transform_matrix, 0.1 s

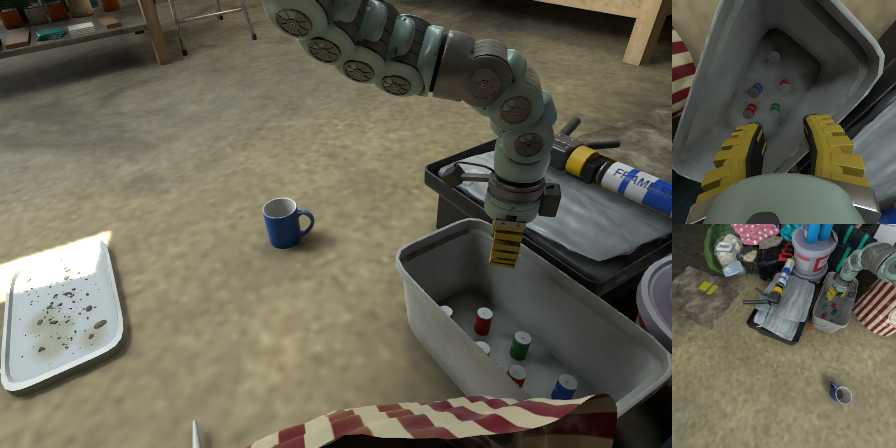R 527 74 217, 1 0 -100, 4 100 0, 42. Camera 445 -448 658, -25 74 -62, 96 26 -8
matrix: -0.999 0.042 0.006 0.527 0.042 0.999 0.004 0.074 -0.005 0.005 -1.000 0.217; gripper: 0.042

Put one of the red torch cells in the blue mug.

matrix: -0.999 0.042 0.005 0.527 0.042 0.999 0.005 0.074 -0.005 0.005 -1.000 0.193; gripper: 0.040
